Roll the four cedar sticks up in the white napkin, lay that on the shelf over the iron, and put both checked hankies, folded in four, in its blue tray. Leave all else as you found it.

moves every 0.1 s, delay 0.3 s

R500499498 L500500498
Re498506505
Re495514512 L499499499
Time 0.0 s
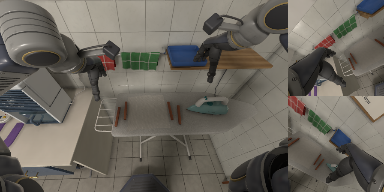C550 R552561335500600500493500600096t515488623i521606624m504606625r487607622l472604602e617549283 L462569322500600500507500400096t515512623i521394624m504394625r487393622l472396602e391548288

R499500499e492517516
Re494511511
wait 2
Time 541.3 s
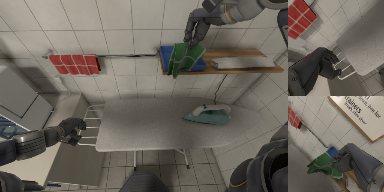C550 R539544349493597523469476592000t515538624i521552626m504554626r487547621l473549609e611548293 L422636307500600503494503400026t515474624i521433625m504432625r488432621l472430609e374541233

R507494529503510500500e490498511
R504497527503507500500
R502500526503504500500
R501502525503503500500
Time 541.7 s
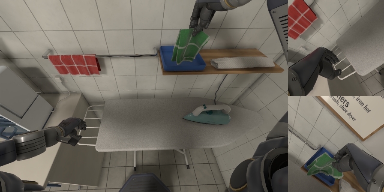C550 R545539363496596528484472595000t515538624i521552626m504554626r487547621l473549609e607547297 L422636306500600503494503400026t515474624i521433625m504432625r488432621l472430609e374541233

R501502525502502500500
R501503525502502500500
R500505525503502501500
R500507524503502501500e492502507
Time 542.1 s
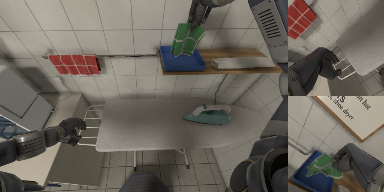C550 R545539376497595531490469594000t515538624i521552626m504554626r487547621l473549609e603547301 L422636306500600503494503400026t515474624i521433625m504432625r488432621l472430609e374541233

R500509524502503500500
R500511524502503500500
R499512522502502500500
R500508513
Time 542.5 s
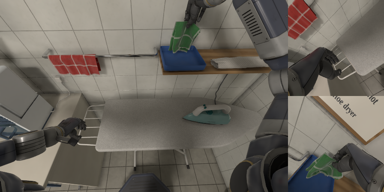C550 R545542388498594534493466594000t515538624i521552626m504554626r487547621l473549609e599548305 L422636306500600503494503400026t515474624i521433625m504432625r488432621l472430609e374541233

hold
R500499498
hold
hold
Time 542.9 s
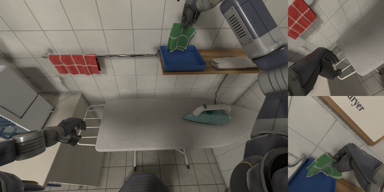C550 R545546396499594535496465593000t515538624i521552626m504554626r487547621l473549609e596550307 L422636306500600503494503400026t515474624i521433625m504432625r488432621l472430609e375540232

hold
hold
hold
hold
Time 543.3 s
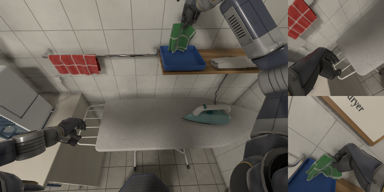C550 R545546396499593536496464593000t515538624i521552626m504554626r487547621l473549609e596550308 L422636306500600503494503400026t515474624i521433625m504432625r488432621l472430609e374540233

hold
hold
hold
hold
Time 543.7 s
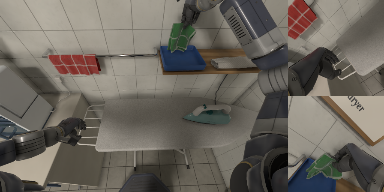C550 R545546396499593536496464593000t515538624i521552626m504554626r487547621l473549609e596550308 L422636306500600503494503400026t515474624i521433625m504432625r488432621l472430609e374541233

hold
hold
hold
R501500499
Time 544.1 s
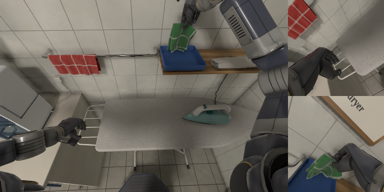C550 R545546396499593536496464593000t515538624i521552626m504554626r487547621l473549609e596550308 L422636306500600503494503400026t515474624i521433625m504432625r488432621l472430609e375540233

R500503499
R499507500
R499509500
R500509499501500500500
R501509497
R501510494502500501500
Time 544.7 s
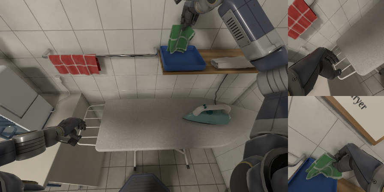C550 R544548396499593536496464593000t515538624i521552626m504554626r487547621l473549609e596551308 L422636306500600503494503400026t515474624i521433625m504432625r488432621l472430609e375540233

R502510490503500501500e510509493
R502510488502500500500
R502510487502500500500
R501510487502500500500
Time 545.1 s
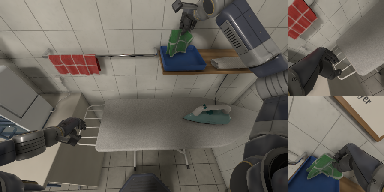C550 R545553395498593538496462592000t515538624i521552626m504554626r487547621l473549609e597555307 L422636306500600503494503400026t515474624i521433625m504432625r488432621l472430609e375541233

R501510488
R501510488
R501510488499500500500
R501510487
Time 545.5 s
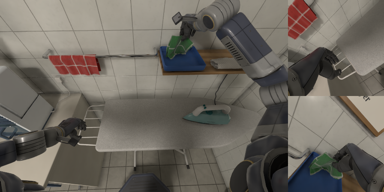C550 R545558390498591541496459591000t515538624i521552626m504554626r487547621l473549609e602560303 L422637306500600503494503400026t515474624i521433625m504432625r488432621l472430609e374541233

R502510487499500500500
R502509487
R501509488e505505494
R501509489e504503495
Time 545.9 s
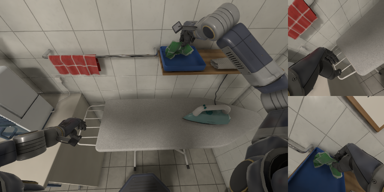C550 R545563385498592540496460591000t515538624i521552626m504554626r487547621l473549609e604564301 L422637306500600503494503400026t515474624i521433625m504432625r488432621l472430609e374541233

R501508489498500500500e505503495
R501508489497500500500
R501507490496500500500
R501508491496500500500
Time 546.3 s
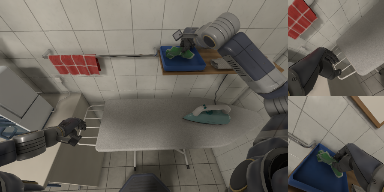C550 R546567380499592539496461592000t515538624i521552626m504554626r487547621l473549609e607566298 L422636306500600503494503400026t515474624i521433625m504432625r488432621l472430609e374541233

R501507491497500500500
R501507492497500500500
R501507493496500500500
R501506494496500500500
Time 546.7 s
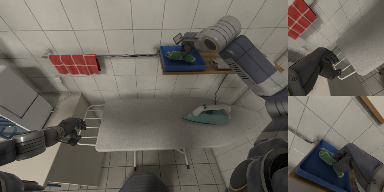C550 R546570376499594534496466594000t515538624i521552626m504554626r487547621l473549609e608567297 L422636306500600503494503400026t515474624i521433625m504432625r488432621l472430609e374541233

R500505496497500500500
R500505497497500500500
R501505498496500500500
R501505498496500499500
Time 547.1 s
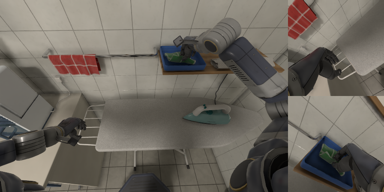C550 R546574374499596529496471596000t515538624i521552626m504554626r487547621l473549609e608568296 L422636306500600503494503400026t515474624i521433625m504432625r488432621l472430609e374541233

R500504498496500499500
R500504498497500500500
hold
R501500499499500500500
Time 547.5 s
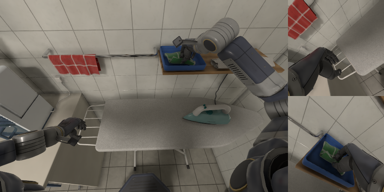C550 R546576373499597523496477597000t515538624i521552626m504554626r487547621l473549609e607568297 L422636306500600503494503400026t515474624i521433625m504432625r488432621l472430609e374541233

hold
hold
R500500500503500500500
R500500502506500500500
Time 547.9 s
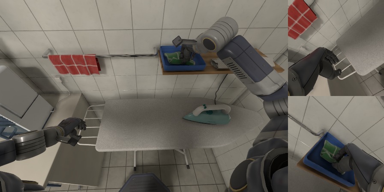C550 R546577373499598521496479598000t515538624i521552626m504554626r487547621l473549609e607568297 L422636306500600503494503400026t515474624i521433625m504432625r488432621l472430609e374541233

R501501502508500501500
R501501502509500501500e505507492
R501500503509500500500
R501500503510500500500
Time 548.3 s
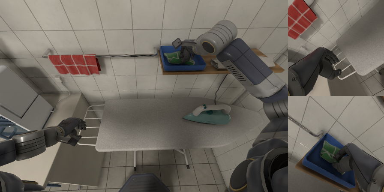C550 R546577374499596527496473596000t515538624i521552626m504554626r487547621l473549609e607569297 L422636306500600503494503400026t515474624i521433625m504432625r488432621l472430609e374541233

R500501503510500500500
R501500503509500501500
R501500503508500501500
R500501502506500500500
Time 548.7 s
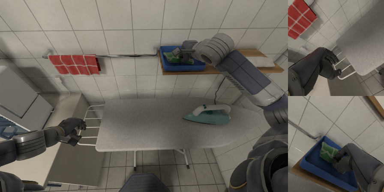C550 R546578376499592540496460591000t515538624i521552626m504554626r487547621l473549609e609573293 L422636306500600503494503400026t515474624i521433625m504432625r488432621l472430609e374541233

R500500500504500500500
hold
hold
R501500499497500500500
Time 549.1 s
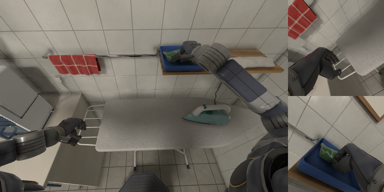C550 R546578378498587550496450587000t515538624i521553626m504554626r487547621l473549609e609578291 L422636306500600503494503400026t515474624i521433625m504432625r488432621l472430609e374541233

R500499498494500500500t502509497i499496498m500499498r500505501l499504500
R500498497493500499500t501499499i500505499m500505499r500508500l499510501
R500499497493500499500t500492500i500511499m500510499r500516500l499516500
R499499497492500500500t500490501i500511500m500509500l500512500
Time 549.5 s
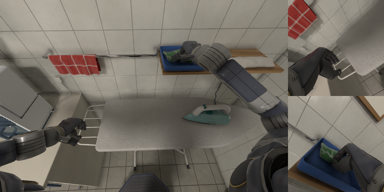C550 R546578378498588548496452588000t515538624i521553626m504554626r487547621l473549609e609578291 L422636307500600503494503400026t515474624i521433625m504432625r488432621l472430609e374541233

R499499496492500500500r500509500l501506499
R499498496491500500500i500503500l501504500
R498499496491500500500e497485508
R499499496491500500500l500502500
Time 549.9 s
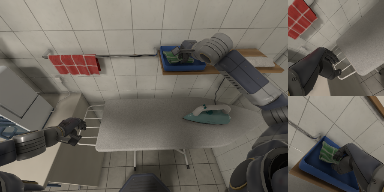C550 R546578377499593537496463593017t515531624i521563625m504564625r487562621l472564610e608574294 L422636306500600503494503400026t515474624i521433625m504432625r488432621l472430609e374541233

R499499496491500499500
R498498496492500499500
R498498495493500500500
R498498495493500500500
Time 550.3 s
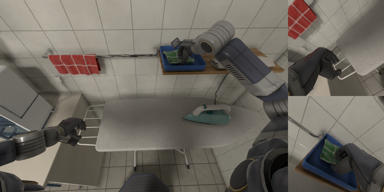C550 R545578375499597523496477597021t515529625i521565625m504565625r487564621l473567609e607568297 L422636306500600503494503400026t515474624i521433625m504432625r488432621l472430609e374541233

R499498496492500500500
R498498496492500500500
R498497496493500500500
R499495495495500500500
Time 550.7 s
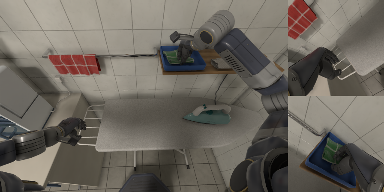C550 R544577373500599512496488599021t515529625i521565625m504565625r487564621l473567609e605564300 L422636306500600503494503400026t515474624i521433625m504432625r488432621l472430609e374541233

R499492494
R499490495498500500500
R499489495
R500487495
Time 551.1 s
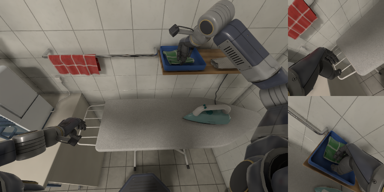C550 R543576371500600502495498600021t515529625i521565625m504565625r487564621l473567609e602561303 L422636306500600503494503400026t515474624i521433625m504432625r488432621l472430609e374541233

R500484495
R500482494501500500500e501487499
R500482494502500500500e501488499
R500482494502500500500
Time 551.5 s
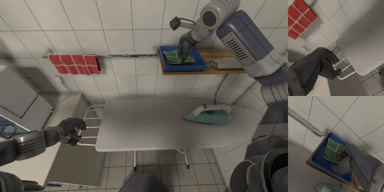C550 R543570369500600501496499600021t515529625i521565625m504565625r487564621l473567609e601558304 L422636306500600503494503400026t515474624i521433625m504432625r488432621l472430609e374541233

R500484495
R500490496501500500500
hold
hold
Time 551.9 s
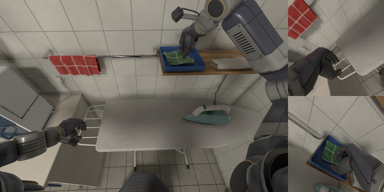C550 R543563367500600503496497600021t515529625i521565625m504565625r487564621l473567609e601554303 L422637306500600503494503400026t515474624i521433625m504432625r488432621l472430609e374542233

hold
B500504500
B500515500
B500529499
B499541499
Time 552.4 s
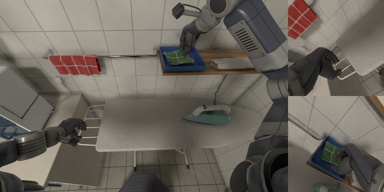C550 R543562367500600504496496600021t515529625i521565625m504565625r487564621l473567609e601553303 L422637306500600503494503400026t515474624i521433625m504432625r488432621l472430609e374542233

B498546500
B499545500
B499536500
B499522500
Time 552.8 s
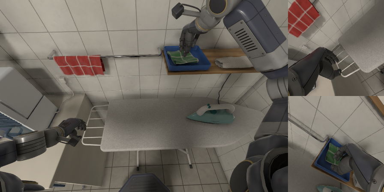C550 R542562367499600504496496600021t515529625i521565625m504565625r487564621l473567609e598553303 L421636306499600503494503400026t515474624i521433625m504432625r488432621l472430609e371542232

hold
hold
hold
R499499499
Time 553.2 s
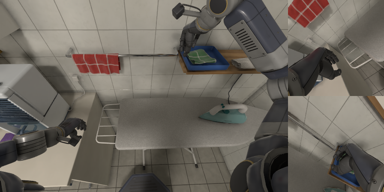C550 R544561367501600504495496600021t515529625i521565625m504565625r487564621l473567609e605553304 L424638307501600503494503400026t515474624i521433625m504432625r488432621l472430609e378542233

hold
hold
hold
hold
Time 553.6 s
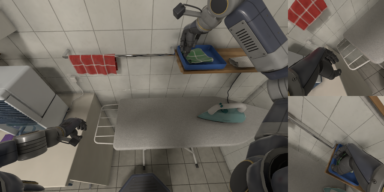C550 R542562367499600504496496600021t515529625i521565625m504565625r487564621l473567609e599553303 L422636306499600503493503400026t515474624i521433625m504432625r488432621l472430609e372542233

hold
hold
hold
Le498511491
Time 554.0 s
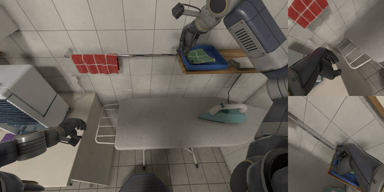C550 R543562367500600504495496600021t515529625i521565625m504565625r487564621l473567609e602553304 L423637306500600503494503400026t515474624i521433625m504432625r488432621l472430609e375542233

Le498524482
Le499528480
Le501528482
Le502530481
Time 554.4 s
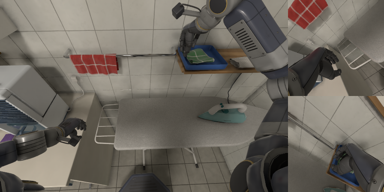C550 R543562367500600504496496600021t515529625i521565625m504565625r487564621l473567609e601553303 L422637306500600503494503400026t515474624i521433625m504432625r488432621l472430609e374544231

R500499499t500498500i500502500m500503500r500503500l500503500 L501499500t500502500i500497500m500498500r500497500l500498500e503529482
R490499500501500500500t500492500i500507500m500508500r500509500l500508500 L499487504t500505500i500495500m500495500r500495500l500495500e501509492
R478499501502499500500e494498505 L497472510501500500500e498480507
R472498502503499500500i500505500e484496512 L496464514e498464514
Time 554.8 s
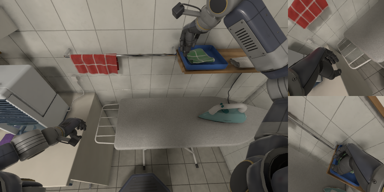C550 R543562367500600504496496600021t515529625i521565625m504565625r487564621l473567609e601553304 L422637307500600503494503400026t515474624i521433625m504432625r488432621l472430609e374556222

R471497502503499500500e481496514 L497463516e500461516
R471498502503499500500e482496512 L497464517501500500500e502463514
R472498502503499500500e482495511 L497465517e503473510
R473498502503499501500 L498466517501499500500e500492507
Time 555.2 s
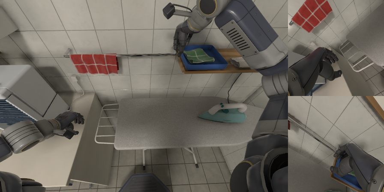C550 R534561368500600507495493600035t515522625i521571625m504572625r487573621l473575609e597551307 L421626311500600504494504400036t515478624i521428625m504428626r488428622l472425610e374551222

R472498502503499501500 L498467517502499500500e499499507
R471499503503499500500 L497469518e498503510
R472499504503499500500 L496470520e497505514
R472500504502499500500 L497470522501500499500e498502517
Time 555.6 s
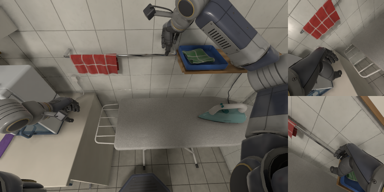C550 R521561370499599511493489599036t515521625i521572625m504572625r487573621l473575609e589549312 L420611319500600505494505400036t515479624i521428625m504427626r488427622l472425609e375540226

R472500504502499501500 L497468523e497505519
R471500504502498501500 L497467523501501500500e498503521
R470499505502499500500 L497467525e499501525
R470500505502499500500 L496466527501500500500e500504530
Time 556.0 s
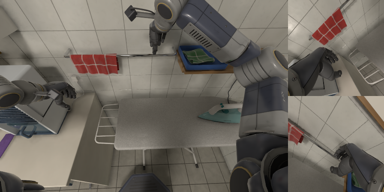C550 R508561372499599514492486599036t515521625i521572625m504572625r487573621l473575609e580547316 L418597328500600507494507400036t515479624i521428625m504427626r488427622l472425609e375541232

R470500506503499501500 L496467528501500500500e501505532
R470501506503499501500 L497469528e502506533
R472501506502499500500 L497471528502500501500e504506533
R473500506502498500500 L497475528e506506533
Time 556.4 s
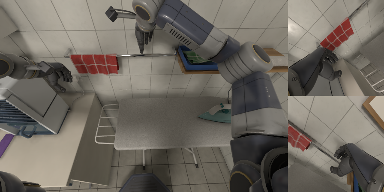C550 R494561375499599517490483598036t515521625i521572625m504572625r487573621l473575609e568545319 L416583340501600508494508401036t515479624i521428625m504427626r488427622l472425609e374542242

R475500506 L497479527501500500500e507507532
R477500506502499501500 L498485526501501500500e508508531
R480501505503499501500 L498490525e509505528
R482502505 L498494523e509501523
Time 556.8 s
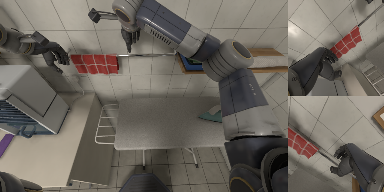C550 R481561378498598520488480597036t515521625i521572625m504572625r487573621l473575609e557544320 L414570353500600509493509401036t515479624i521428625m504427626r488427622l472425609e376545256

R484502506 L498498522e509499520
R485503506501499500500 L499499521
R486504505502499500500 L499499521
R487505505 L499500520
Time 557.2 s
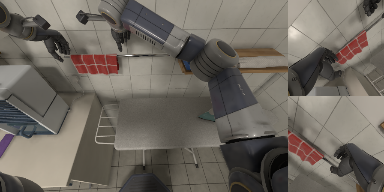C550 R471562381497597522487477597036t515521625i521572625m504572625r487573621l473575609e548544320 L412566365501600510492510401036t515479624i521428625m504427626r488427622l472425609e379547268

R488506506501500501500 L499502520
R489507506 L499503519
R490508506501499500500 L499504518
R491508505502499500500 L499505518e511500516
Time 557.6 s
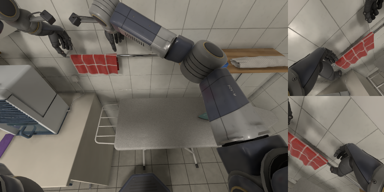C550 R464564384497597524486476596036t515521625i521572625m504572625r487573621l473575609e540545319 L411566375501600510492510401036t515479624i521428625m504427626r488427622l472425609e383546275

R493508505 L500506517e511500515
R497505503 L501503510
R500501500 L501501503
hold
